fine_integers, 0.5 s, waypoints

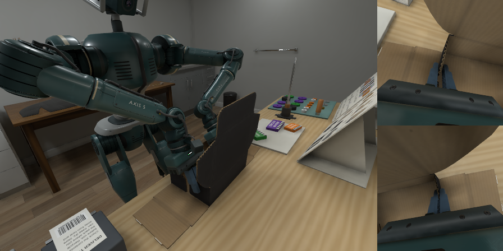R 505 -104 850, 40 1 -92, 3 -100 0, 2. L 483 126 831, 64 3 -76, 3 -100 -2, 11. Base. Camera 773 -396 1224, -64 65 -41, 73 68 -5
50484,-10370,84960,-30700,-458,-6382,217,48263,12636,83060,-29260,-398,-10702,1145,0,0,0

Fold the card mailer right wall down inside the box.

50493,-10342,84667,-30773,-514,-6263,4217,48319,12683,83136,-29241,-420,-10862,0,3,0,0
